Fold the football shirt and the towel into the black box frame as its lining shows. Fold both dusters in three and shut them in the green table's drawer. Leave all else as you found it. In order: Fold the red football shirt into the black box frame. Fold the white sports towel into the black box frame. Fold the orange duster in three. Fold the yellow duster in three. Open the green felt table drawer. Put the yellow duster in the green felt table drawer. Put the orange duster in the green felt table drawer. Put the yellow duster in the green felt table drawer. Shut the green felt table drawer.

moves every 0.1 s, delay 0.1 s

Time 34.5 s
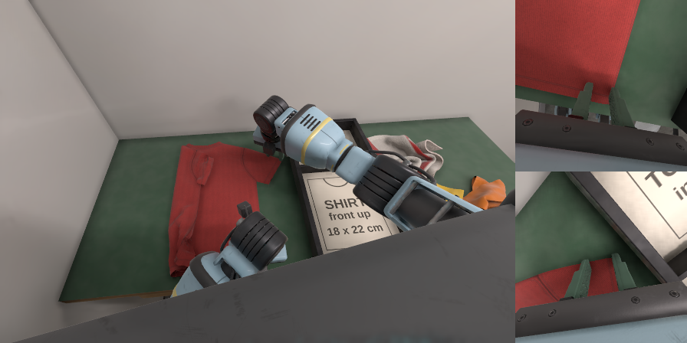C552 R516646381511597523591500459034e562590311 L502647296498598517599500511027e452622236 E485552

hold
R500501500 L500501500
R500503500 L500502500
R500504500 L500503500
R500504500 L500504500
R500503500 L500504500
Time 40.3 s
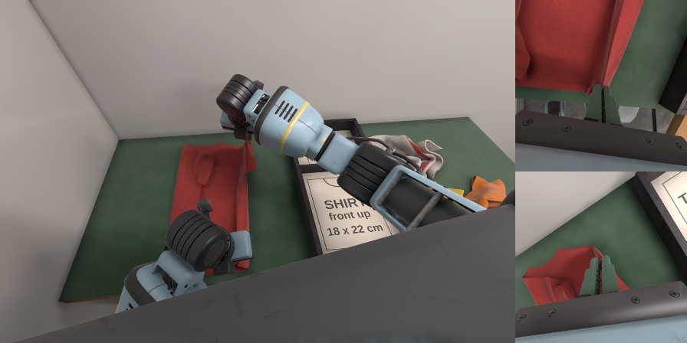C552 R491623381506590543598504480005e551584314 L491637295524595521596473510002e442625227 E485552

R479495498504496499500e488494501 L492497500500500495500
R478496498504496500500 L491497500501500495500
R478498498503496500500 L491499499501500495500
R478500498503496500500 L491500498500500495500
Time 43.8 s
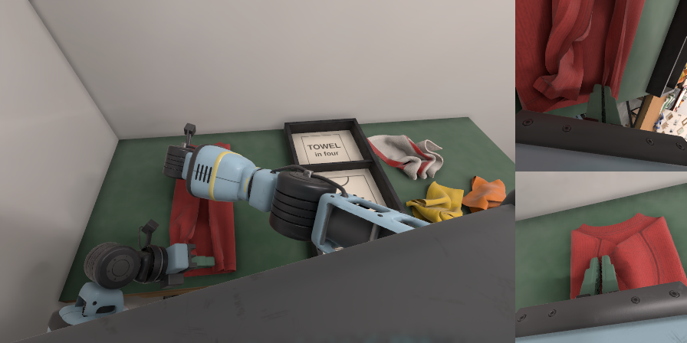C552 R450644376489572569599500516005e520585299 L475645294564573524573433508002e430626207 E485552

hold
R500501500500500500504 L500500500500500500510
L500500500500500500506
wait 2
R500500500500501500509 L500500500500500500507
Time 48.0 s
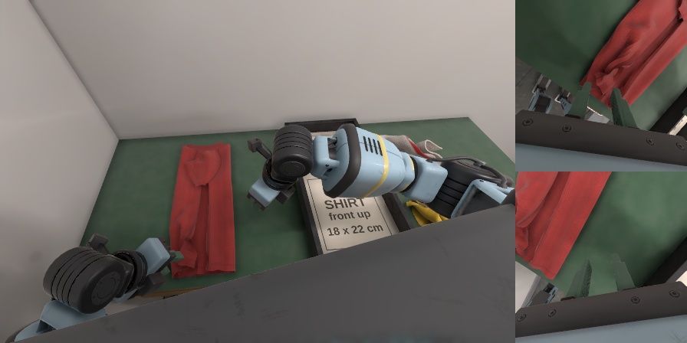C552 R504628325476597510562507579033e592587308 L455636291521590537571460558032e425625206 E485552

B500487494
B500479491
B500477491
B500480492
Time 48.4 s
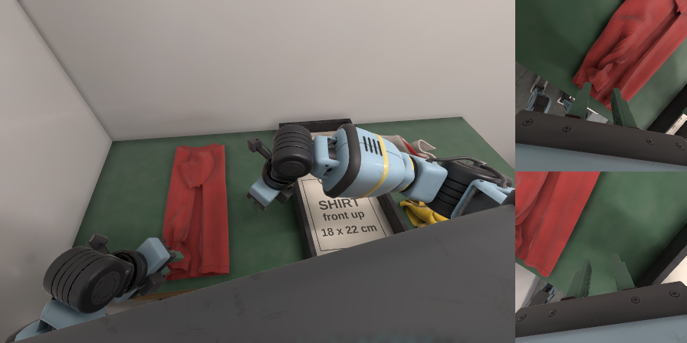C552 R504628325476597510562507578033e594587308 L455636291521590537571459558032e426625206 E485552

B500488495
hold
hold
hold
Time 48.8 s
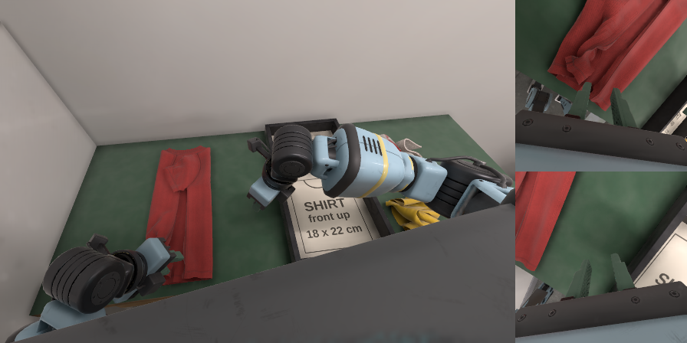C552 R503628325476597510562507579033e592587308 L455636291521590537571460558032e425625206 E485552

hold
hold
hold
hold
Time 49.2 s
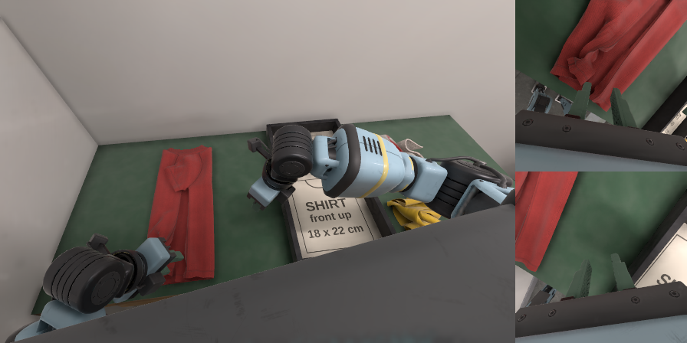C552 R503628325476597510562507578033e592587308 L455636291521590537571460558032e425625206 E485552

R493502493501495500500 L496501499497494499500
R487505486501490501500 L493502499494489498500
R484506482501488501500 L492502499492487498500
R484506483501488501500 L492502498492486498500
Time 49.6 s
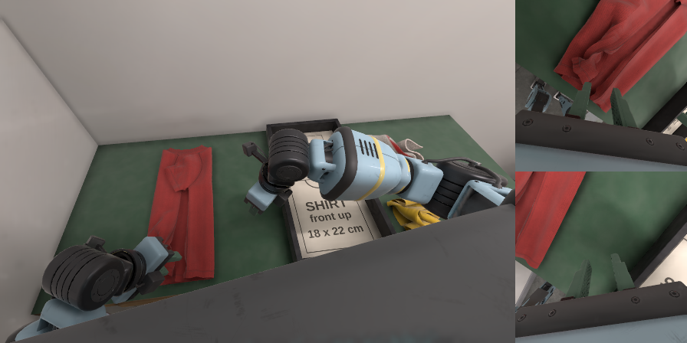C552 R500630322475596509554506584033e589589308 L453637290519592534563462567032e428625207 E485552

R484506483501489501500 L492502498493486498500
R485506483501489500500 L492502498493486498500
R485505483501488500500 L492502498492486498500
R484505483501488501500 L492502498492487498500
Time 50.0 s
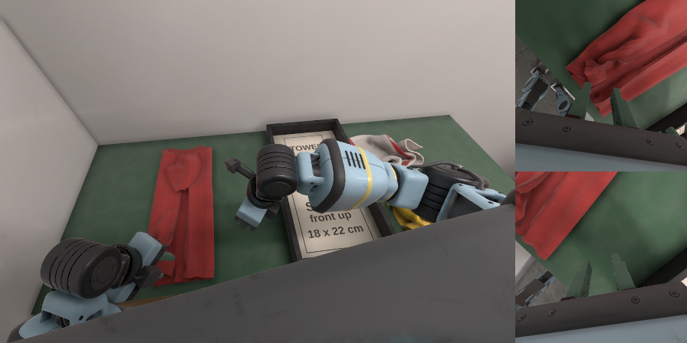C552 R494632315473596506540505591033e585590308 L450638289516595528548468581032e431626209 E485552

R484506483501488501500 L493501499492487498500e505500509
R485506483502488501500 L492501499492486498500e489498509
R484505483502489501500 L492502498493486498500e471495508
R485506483501489501500 L492502498493487498500e464493508
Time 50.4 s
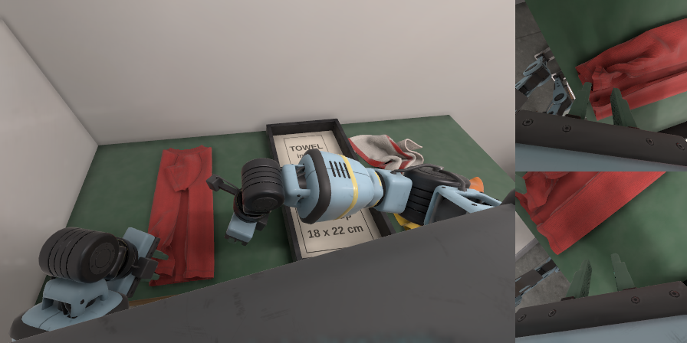C552 R486635307471596503521503598033e578593308 L446639289514597518527478594032e428625214 E485552

R485505483501489501500 L492502498492487497500e468492508
R485505484501489500500 L492501498492486497500e473491508
R484506483501488500500 L493501498493486498500e476491507
R484506483501488501500 L493502498493487498503e479492506
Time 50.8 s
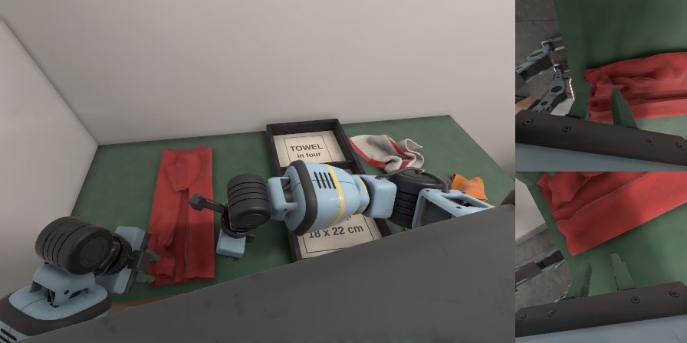C552 R480637299470595500504502600033e571594308 L443639288515598510506489599032e415621217 E485552

R485506483501488501500 L493502498492487498500e482492506
R487505484501489501500 L493501498493488498500e486493505
R491502490 L496500499496492498500e492496502
R497502497500498500500
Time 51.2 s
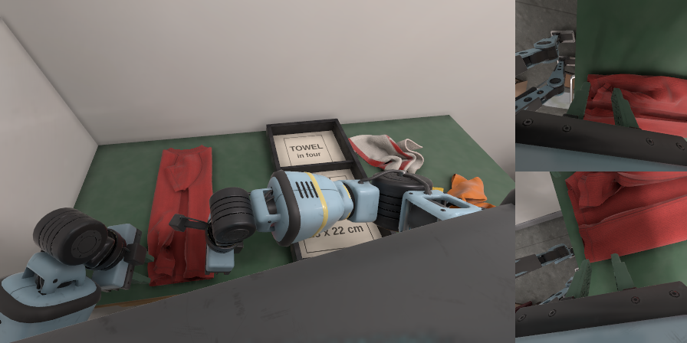C552 R474640292469595496487500599033e566595307 L440640287517599503488499599035e409619219 E485552

R500500500
hold
hold
R500500500
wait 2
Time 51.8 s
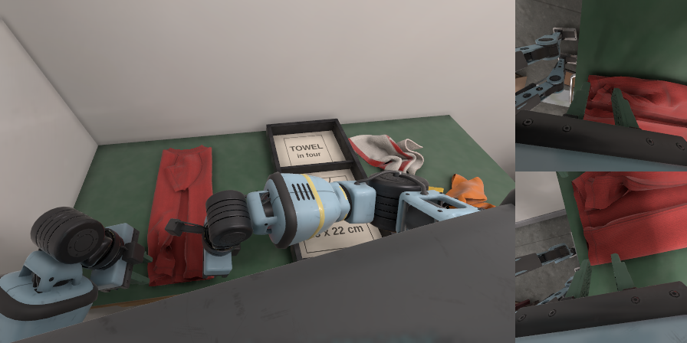C552 R473640292469595496486500599033e566595307 L440640287517598502486500599035e409619219 E485552

R500506500500500500503 L501505501e497499500
R499511501 L501511502e494498499
R499513501 L501513503e493497499
R498511501 L502511503e494497499
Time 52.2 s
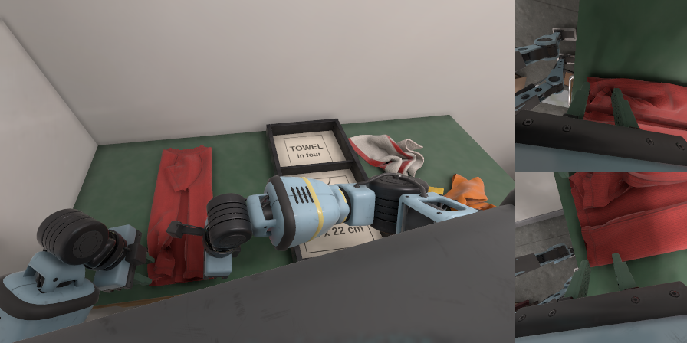C552 R473643292470595496486500599036e566596306 L441644287517598502487500599035e407618219 E485552

R499507500 L501507501
hold
L500501500500500500497
hold
